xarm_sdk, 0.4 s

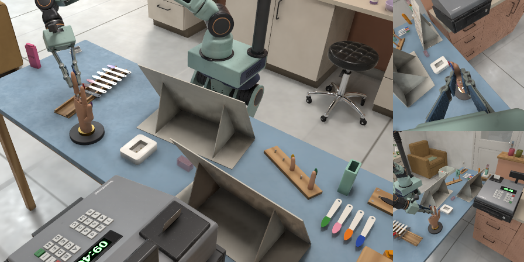R 627 -178 238, 27 65 -71, 93 -37 1, 16. Base. Camera 1279 861 998, -61 -46 -65, -62 78 2
arm.set_servo_cartesian([626.7, -177.9, 238.5, 179.2, -44.7, 68.9])
arm.set_gripper_position(97)
base.move(0.0, 0.0, 0.0)

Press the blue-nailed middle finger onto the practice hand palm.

arm.set_servo_cartesian([622.0, -164.6, 222.8, 177.5, -44.9, 69.8])
arm.set_gripper_position(49)
